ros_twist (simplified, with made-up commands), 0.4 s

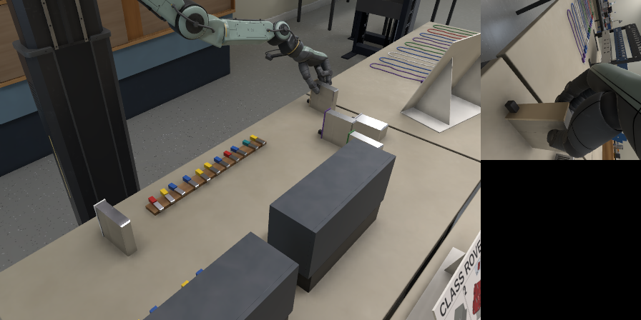R 325 714 87, 57 -3 -82, 5 100 0, 22, tips 19 36 148, 31 76 150, 8 77 150, -14 49 77. Base. Camera 1099 -402 754, -59 54 -60, 68 73 0

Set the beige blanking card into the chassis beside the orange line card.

twist: {linear: {x: 0.009, y: -0.018, z: 0.094}, angular: {x: 0.00, y: 0.00, z: 0.00}}
gripper: {position: 0.007}
thumb: {thumb_x: 0.000, thumb_y: 0.006, thumb_z: -0.004}
index: {index_x: 0.000, index_y: -0.005, index_z: -0.003}
middle: {middle_x: -0.002, middle_y: -0.005, middle_z: -0.003}
ring: {ring_x: 0.000, ring_y: 0.000, ring_z: -0.006}
cmd_vel: {linear: {x: 0.000, y: 0.000}, angular: {z: 0.000}}
